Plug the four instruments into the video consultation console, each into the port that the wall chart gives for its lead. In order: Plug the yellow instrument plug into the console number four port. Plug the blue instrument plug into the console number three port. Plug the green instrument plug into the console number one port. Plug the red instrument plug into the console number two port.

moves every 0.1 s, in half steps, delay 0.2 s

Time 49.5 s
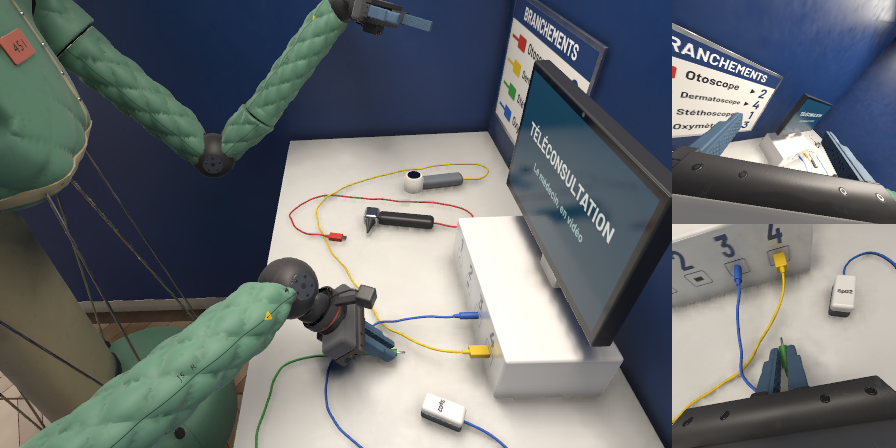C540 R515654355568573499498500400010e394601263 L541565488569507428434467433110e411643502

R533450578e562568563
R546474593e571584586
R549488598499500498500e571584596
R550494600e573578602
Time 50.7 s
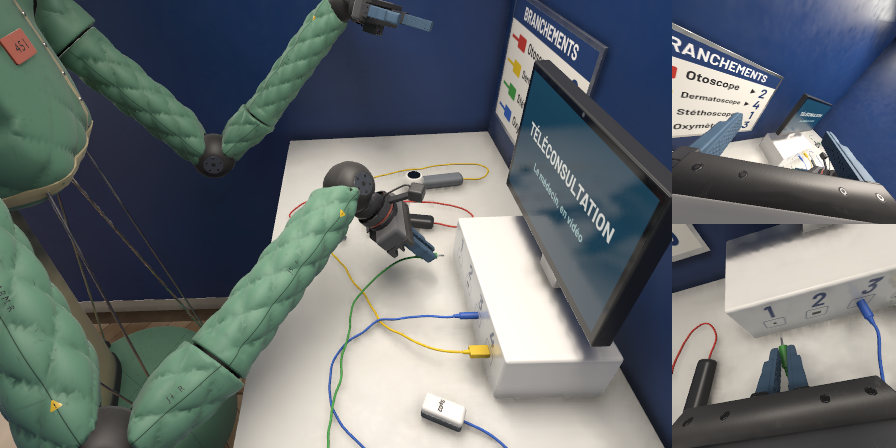C540 R544647400568573498497500400010e427630306 L541565488569507428434467433110e411643501

R502498501
hold
hold
R504498501498502501500
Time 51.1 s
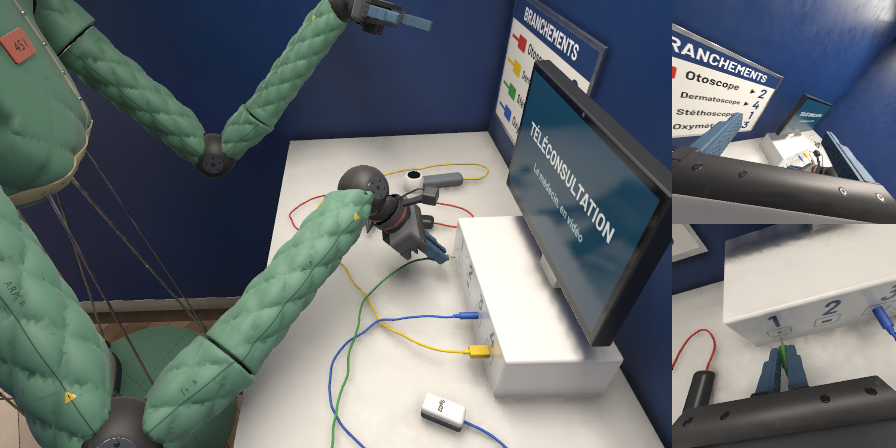C540 R546648400568573498497500400010e427631307 L541565488569507428434467433110e411643501

R509498502
R511498501
R511496501
R511494501
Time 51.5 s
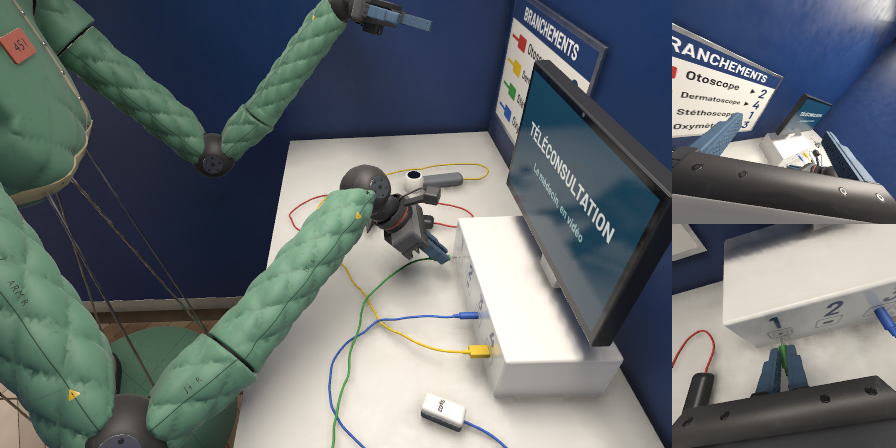C540 R548648401568573497496500400010e429631309 L541565488569507428434467433110e411643501

R515492500
R517496501
R517496501
R517496501
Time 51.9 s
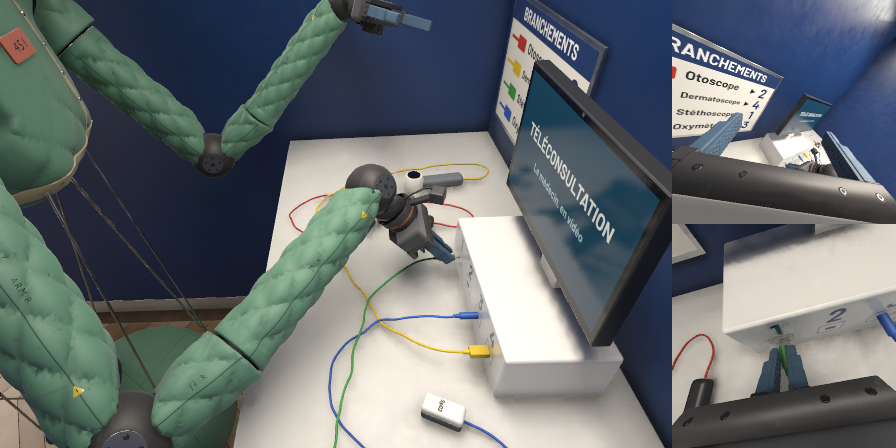C540 R550648400568573497496499400011e430630310 L541565488569507428434467433110e411643501

R521498500
hold
hold
R506498500
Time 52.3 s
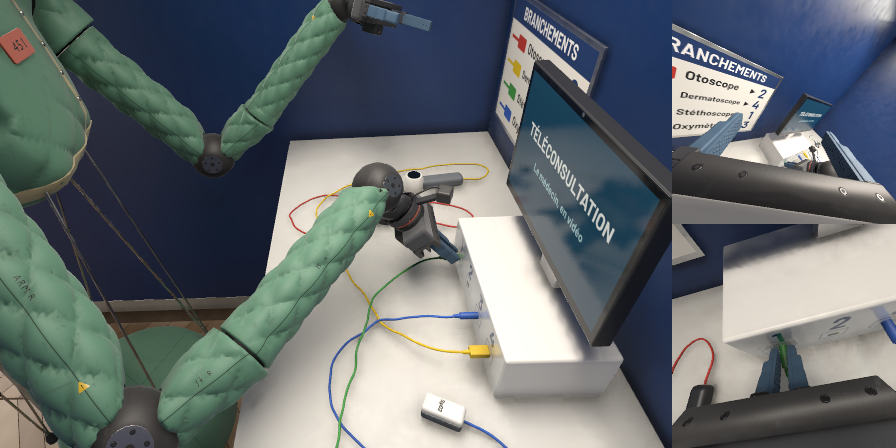C540 R552648400567574497496499400011e432630310 L540565488569507428434467433110e411643501

R500496500
R498496501
R496496501
R496496501
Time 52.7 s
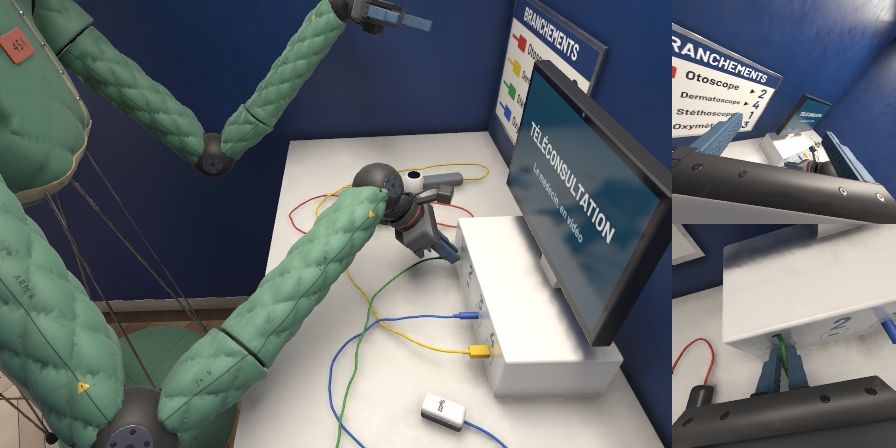C540 R552648400568574497496499400011e431630310 L541565488569507428434467433110e411643501

hold
hold
R496496501
R496496501500500500521
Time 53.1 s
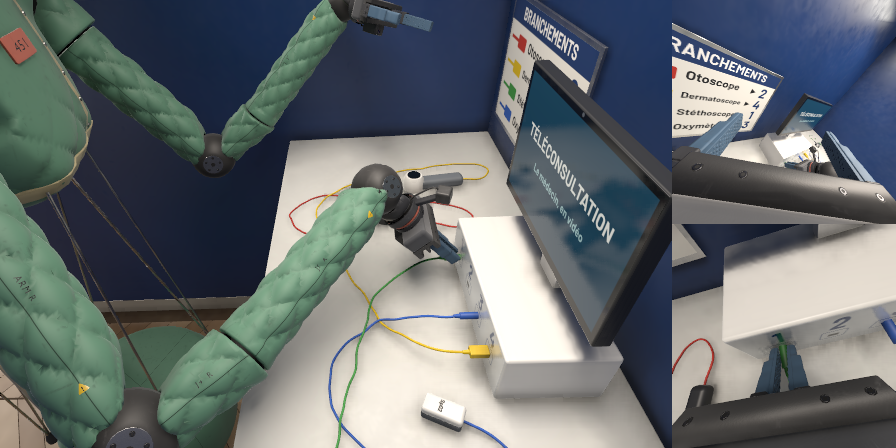C540 R552648400568573497496500400011e431630310 L541565488569507428434467433110e411643501

hold
hold
hold
R496494501
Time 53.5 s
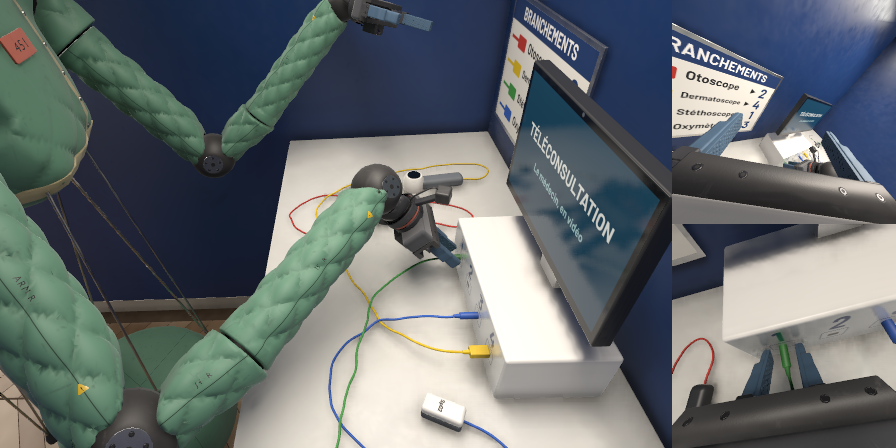C540 R552648400568573497496500400032e431630310 L541565488569507428434467433110e411643501

R488478501
R476460505e505500503
R454450513500502500500e500506506
R429450529500506500500
R412468540500508500500
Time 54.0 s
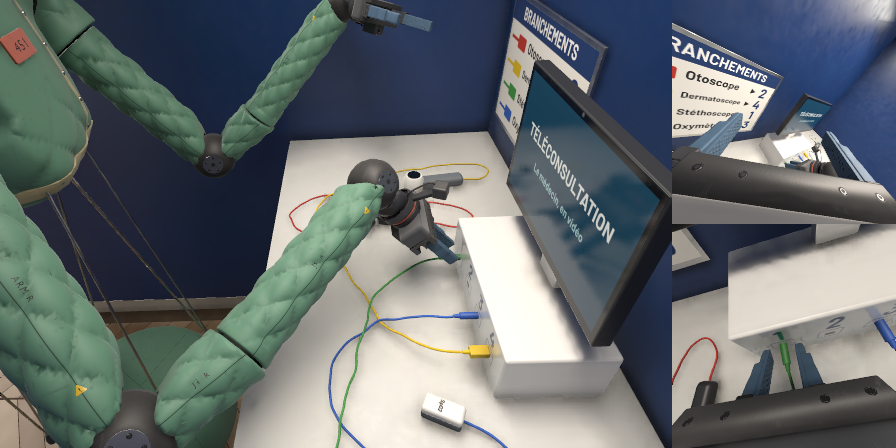C540 R549643401568573497496500400032e430630309 L541565488569507428434467433110e411643501

R402488549498510501500
R402500551499512502500
R401500554501512502500e478540546
R401500554500512500500e475542549
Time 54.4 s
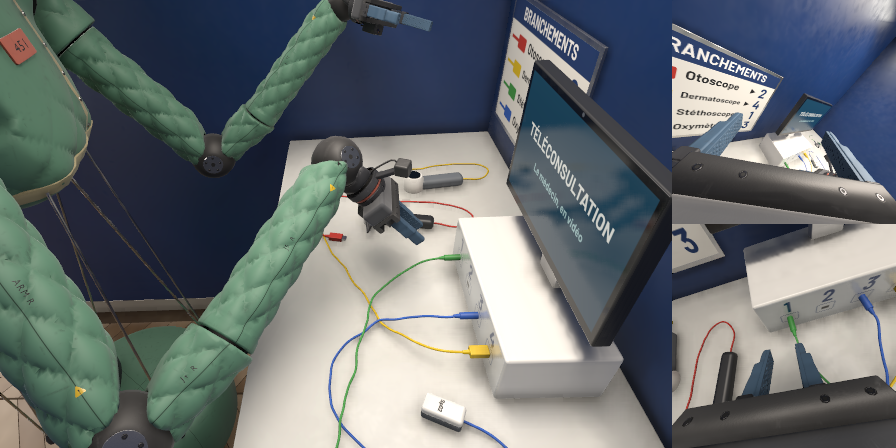C540 R531638409568573493490499400032e427635313 L541565488569507428434467433110e411643501

R401498554500510500500e477540550
R401500554499510502500
R400504552499510502500
R408516549500510500500
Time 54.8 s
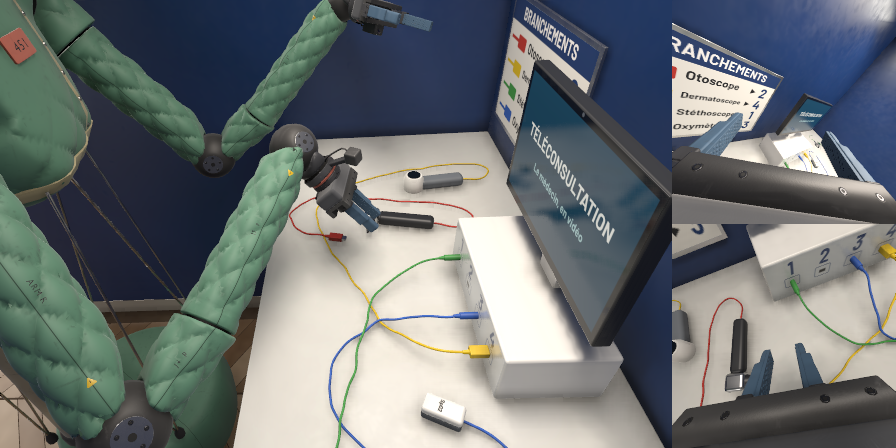C540 R508638421566574488482500402032e421643322 L541565488569507428434467433110e411643501

R421530544500508500500
R441536534
R465532523
R486518510
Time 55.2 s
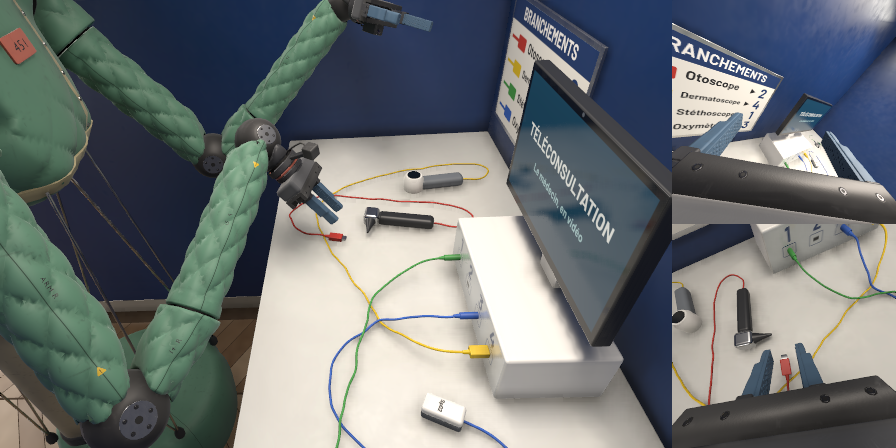C540 R492643429565574484477500403032e415649329 L541565488569507428434467433110e411643501

Re495506510
hold
hold
R506514498
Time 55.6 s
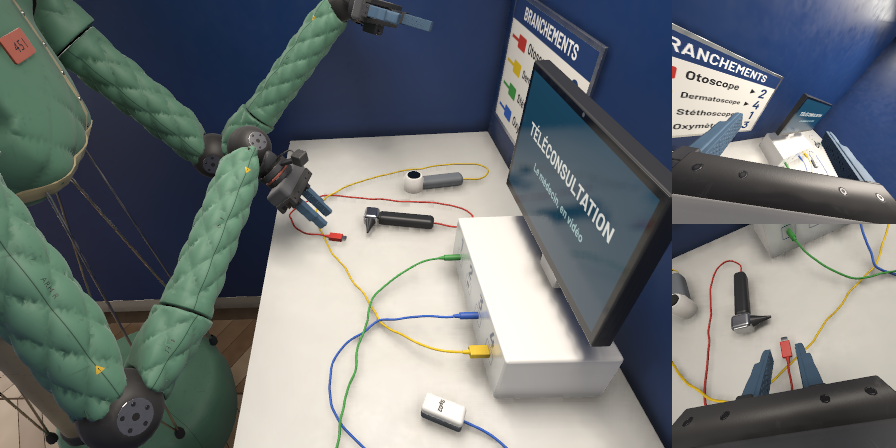C540 R490647431565574484477500403032e413650330 L541565488569507428434467433110e411643501

R515532496
R519538494
R518536497
R512530499
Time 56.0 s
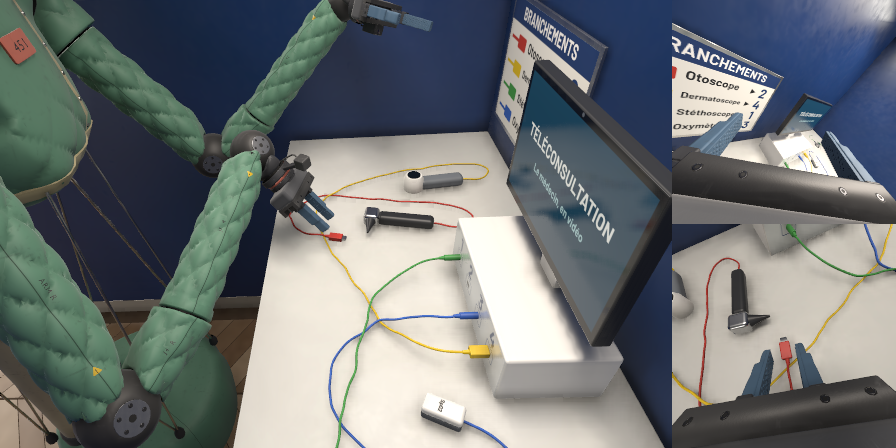C540 R492651430565574484477500403032e412650328 L541565488569507428434467433110e411643501

R508522500
R502510501
hold
hold
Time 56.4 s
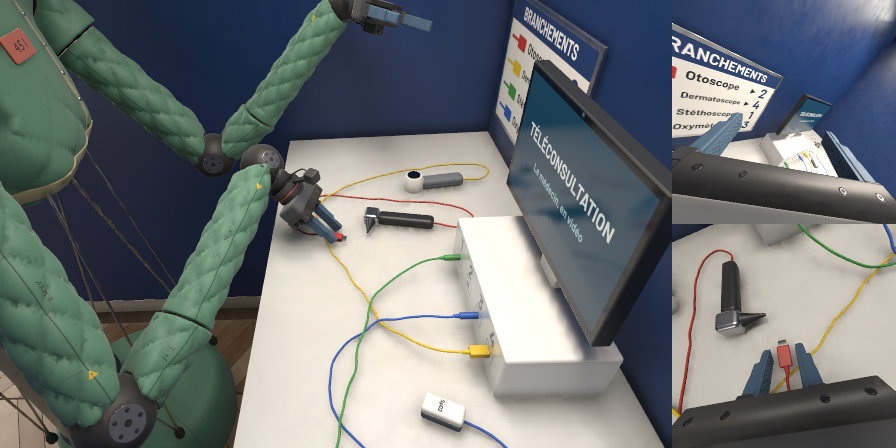C540 R495657430565574484477500403032e412650327 L541565488569507428434467433110e411643501

R498498501500500500468
hold
hold
hold
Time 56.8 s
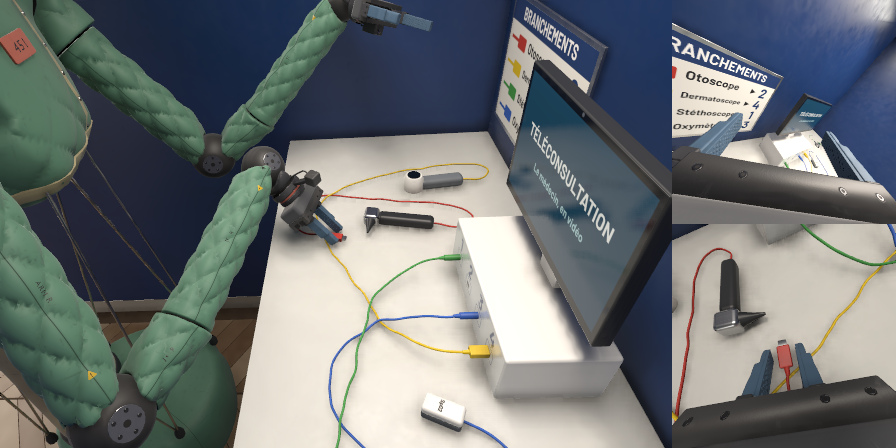C540 R495658430565574484477500403017e411650327 L541565488569507428434467433110e411643501

hold
hold
R505478496
R512456492
R524434483
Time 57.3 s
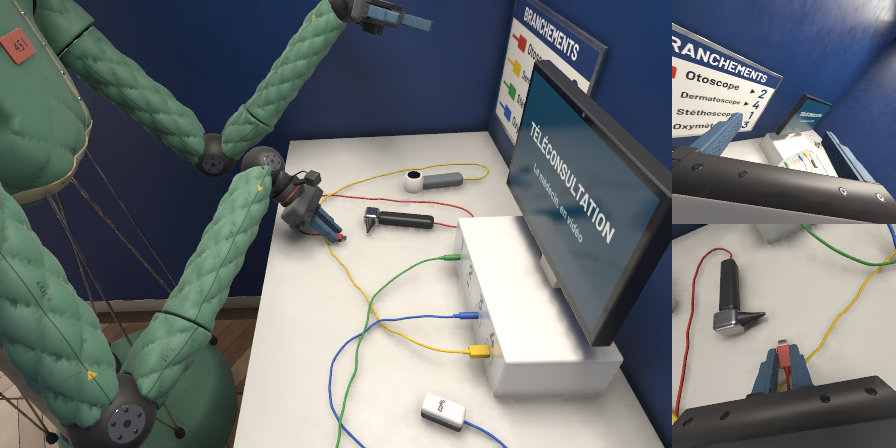C540 R496656429565574484477500403017e412650327 L541565488569507428434467433110e411643501

R536422473e539480497
R551434454500496500500e535472475
R561456439500492500500e526464453
R566478427499490498500e517460435
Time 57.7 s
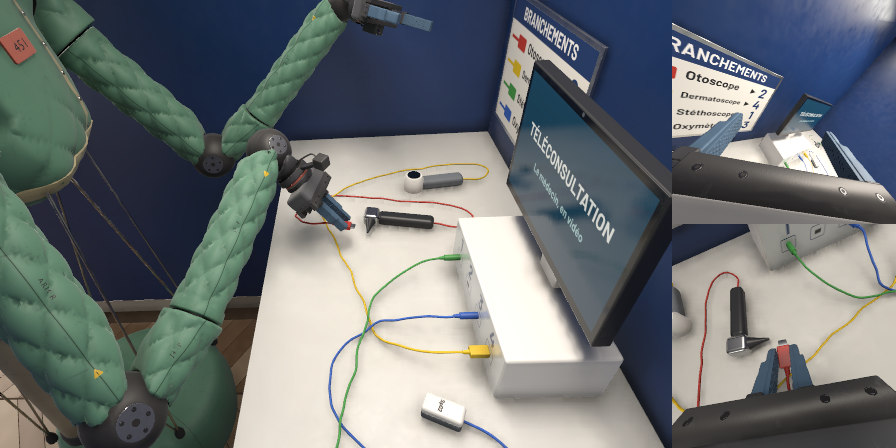C540 R505642422565574485478500402017e419645324 L541565488569507428434467433110e411643501

R567490422499490498500e510458433
R568496420499490498500e507456429
R567496422500488500500e504454436
R566496425500488500500
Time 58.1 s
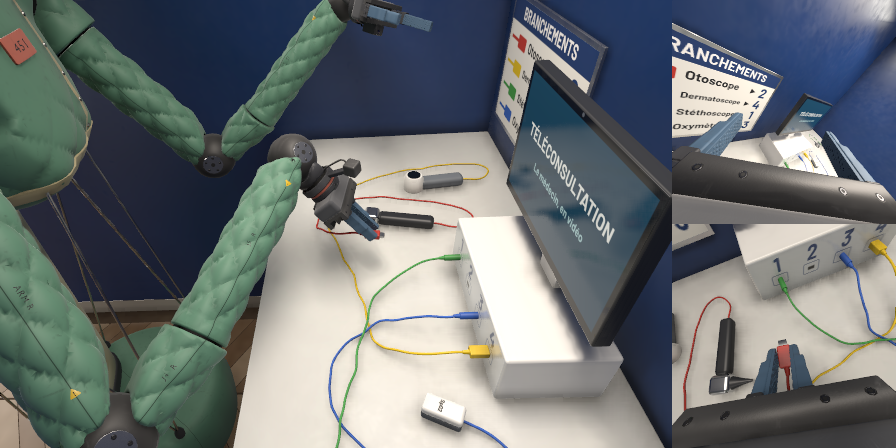C540 R518641407566574489485500401017e421636309 L541565488569507428434467433110e411643501

R568496424500490500500
R568502424499490498500
R569510428499488498500e502462458
R562524447500490500500e504478478
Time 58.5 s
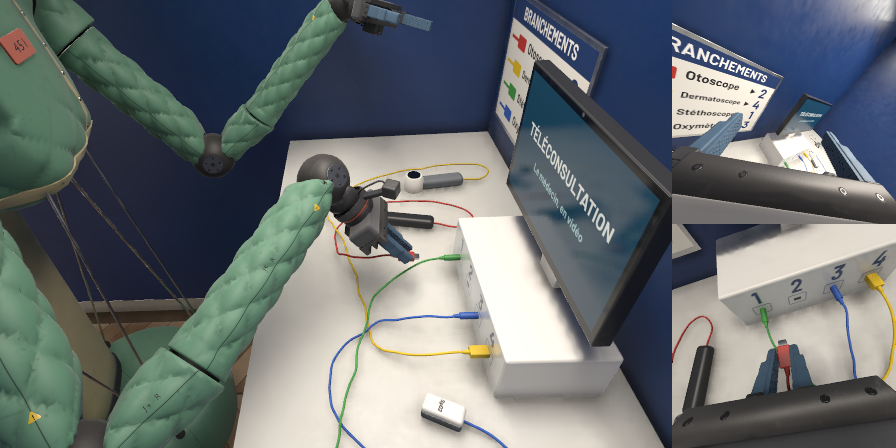C540 R533641391567574495492499400017e421626296 L541565488569507428434467433110e411643501

R555530467500492500500e509492495
R542524486e513500509
R532512495e515504515
R517500501
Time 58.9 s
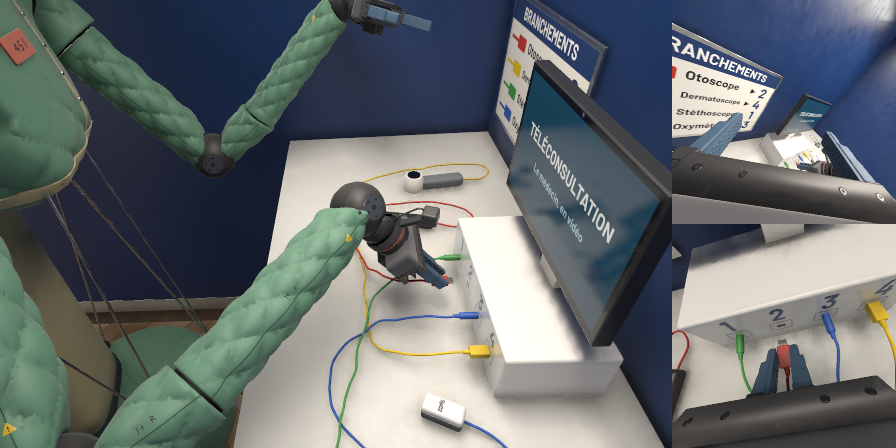C540 R545647383567574498498499400017e422623293 L541565488569507428434467433110e411643501

hold
hold
hold
R498496501500498500500
hold
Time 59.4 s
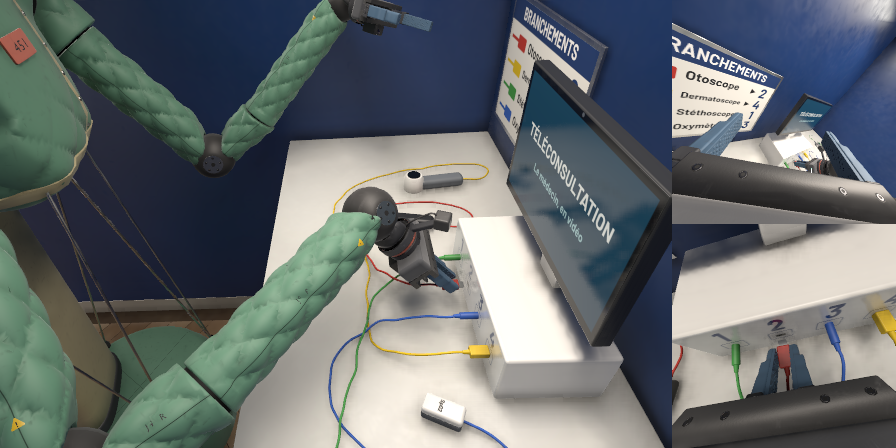C540 R547648383567574498498499400017e423623294 L541565488569507428434467433110e411643501

hold
hold
R496496501
hold
R498496501
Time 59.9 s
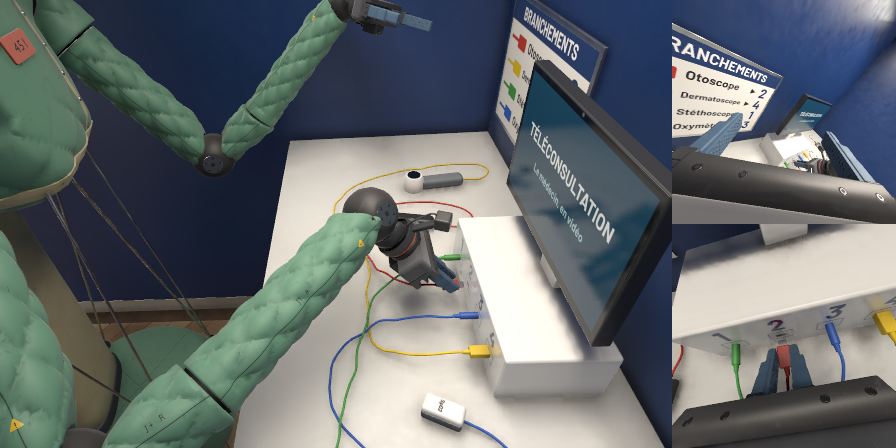C540 R547648383567574499499499400017e423623294 L541565488569507428434467433110e411643501

R504496501
R509496502501500498500
R511498503
R511498501
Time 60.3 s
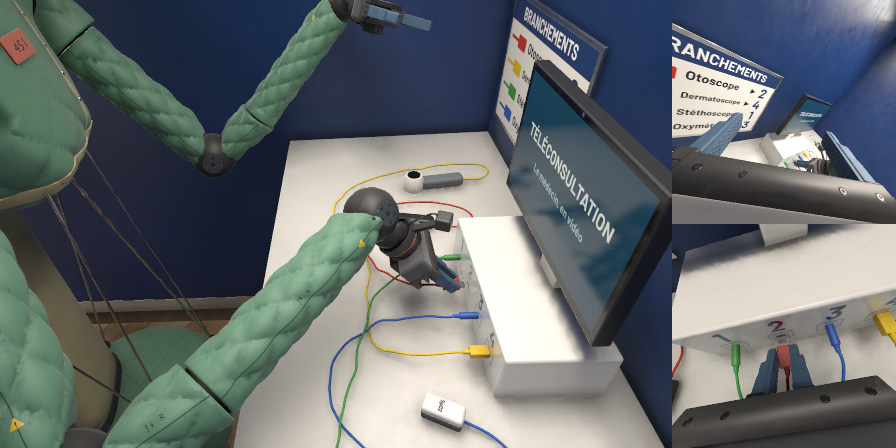C540 R548648383567574499499500400017e423623294 L541565488569507428434467433110e411643501

R511496501
R508496500
R511496501
R515496500
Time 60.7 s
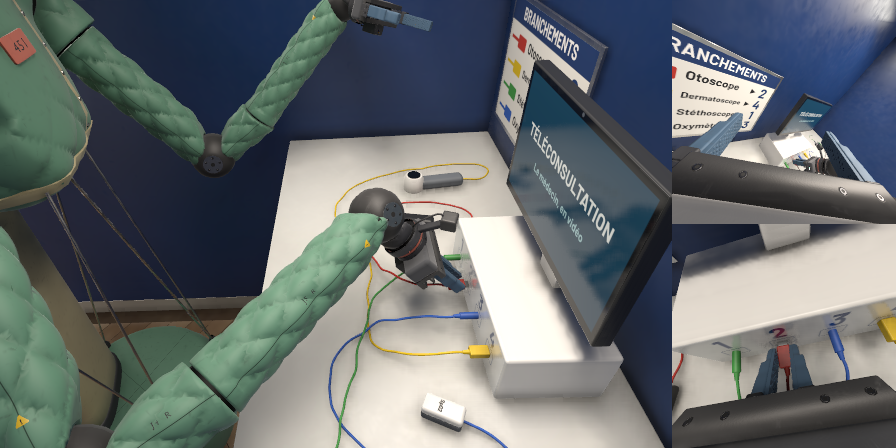C540 R550648383567574500499500400017e425623295 L540565488569507428434467433110e411643501

R516496499
R518498499
hold
R508496500
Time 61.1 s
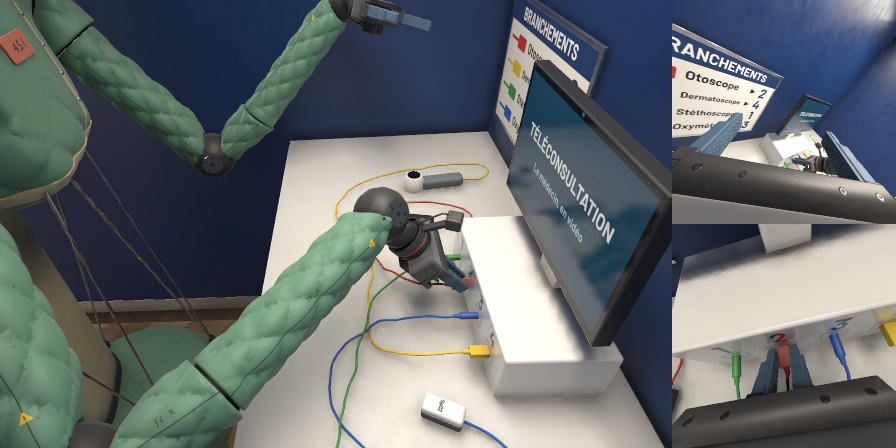C540 R552648383567575500499500400017e426622296 L541565488569507428434467433110e411643501

R504496501
R498496501
R496496501
R494496502
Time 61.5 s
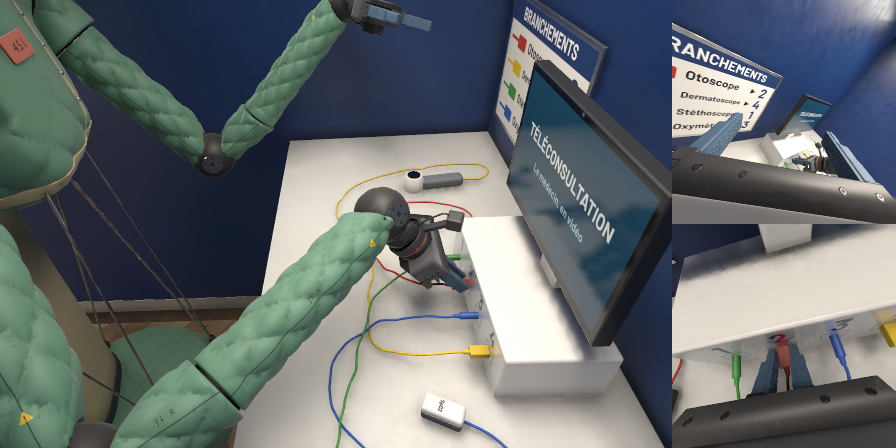C540 R552648383567574500499500400017e426622295 L541565488569507428434467433110e411643501

hold
hold
hold
hold
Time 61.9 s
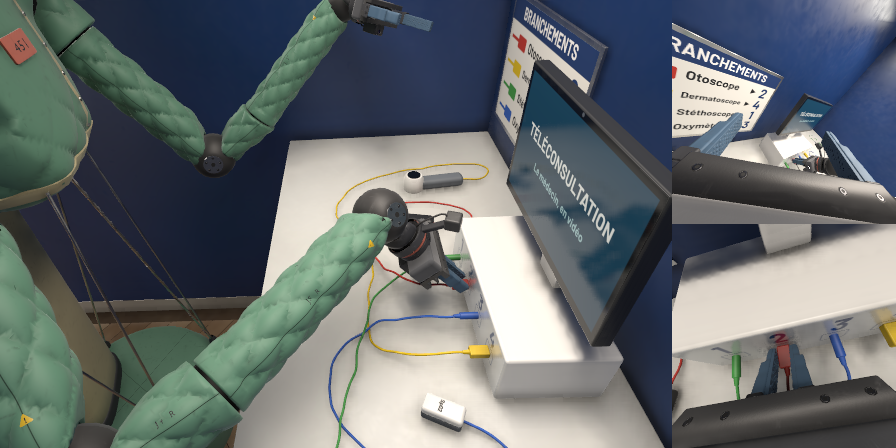C540 R552648383568573499499500400017e425623295 L541565488569507428434467433110e411643501

R494496502500498500515
hold
hold
hold
R496492501
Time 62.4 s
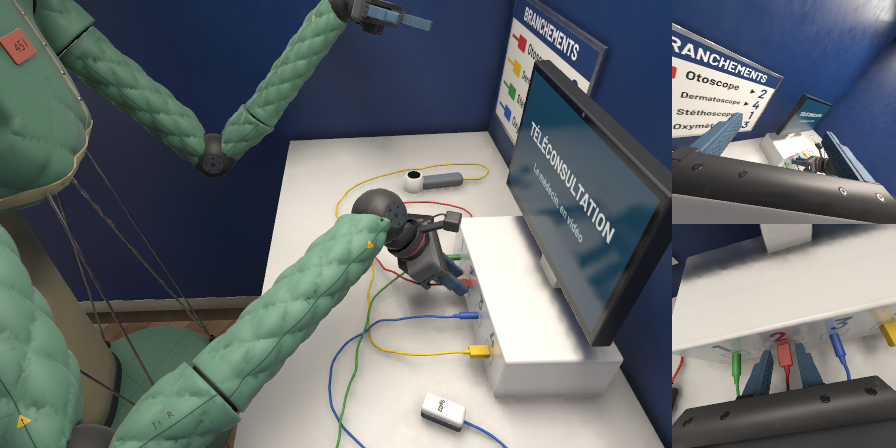C540 R551648383568573500500500400032e425622295 L541565488569507428434467433110e411643501

R490476501
R477456500500500500528e504496499
R461436501e500492492
R442428502
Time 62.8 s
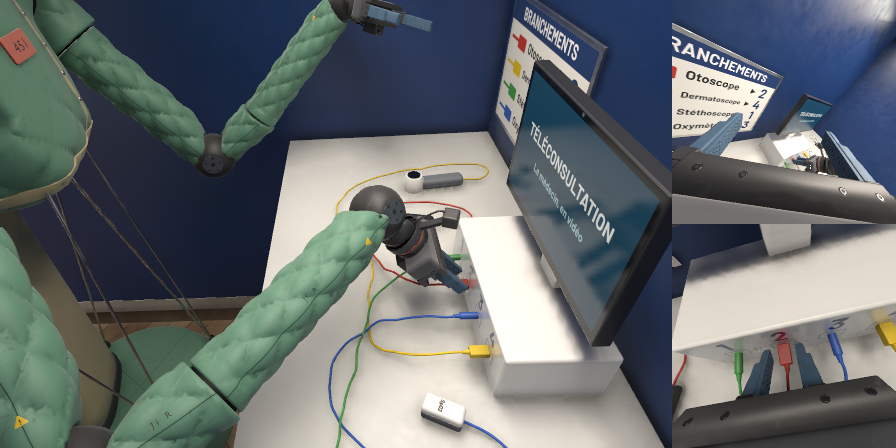C540 R548642383568574500500500400032e425621293 L541565488569507428434467433110e411643501

R428428502
R420436502
R420442502e485486477
R428450502e487490483
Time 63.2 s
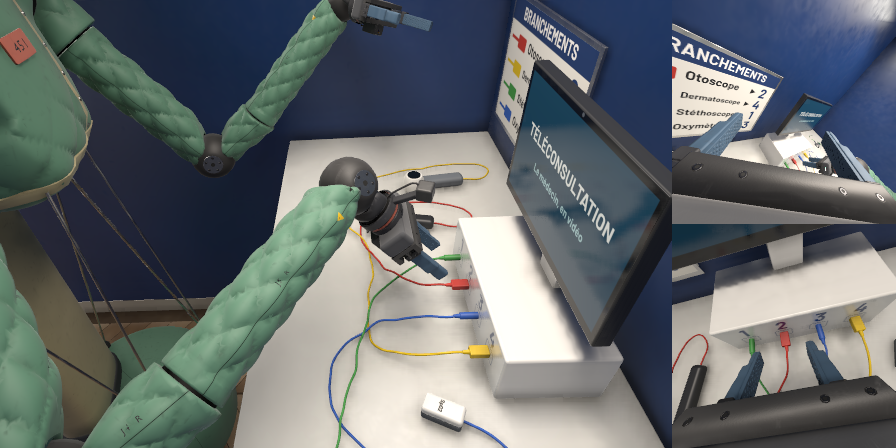C540 R536630383568573500500500400060e422617287 L541565488569507428434467433110e411643501

R445460503
R465472502
R484488501
hold
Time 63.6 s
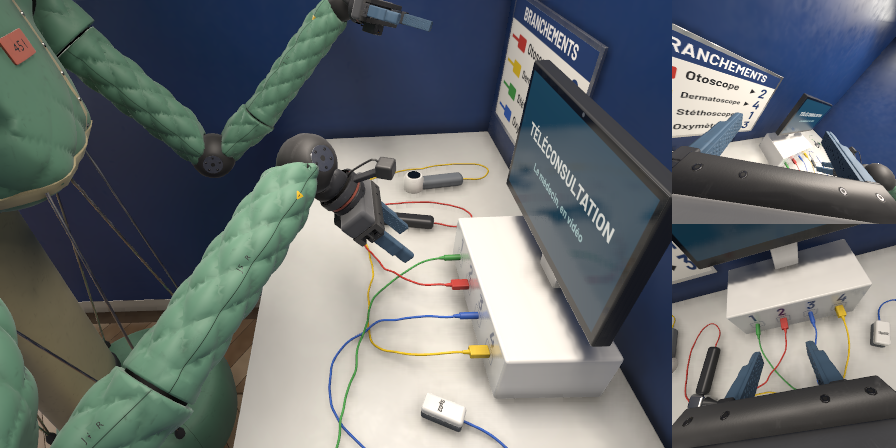C540 R524622383568573500500500400060e419614283 L541565488569507428434467433110e411643502

hold
hold
hold
hold
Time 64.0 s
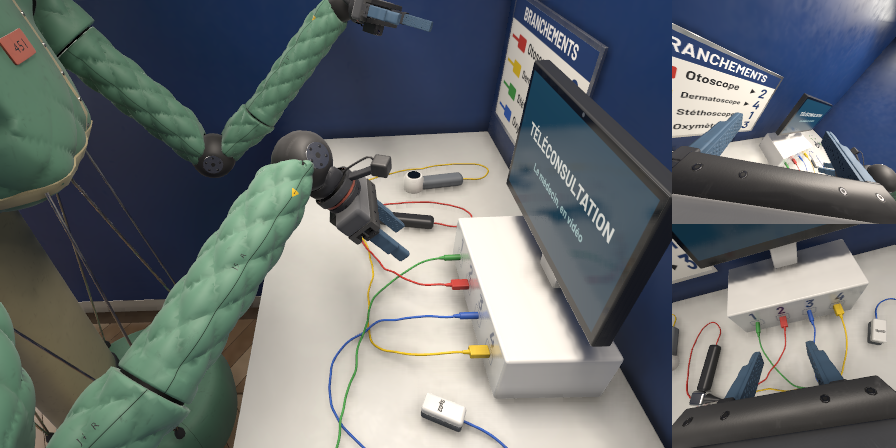C540 R524621383568574500500500400060e419614282 L541565488569507428434467433110e411643501

hold
hold
hold
hold
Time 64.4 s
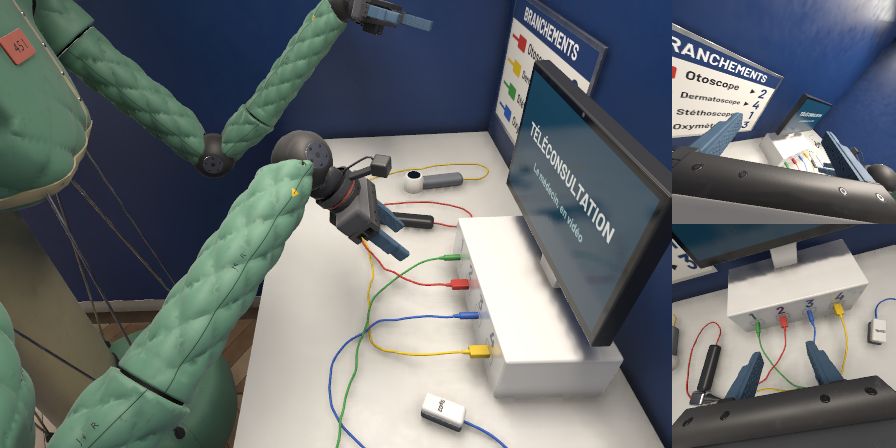C540 R524621383568574500500500400060e419614282 L541565488569507428434467433110e411643501

done
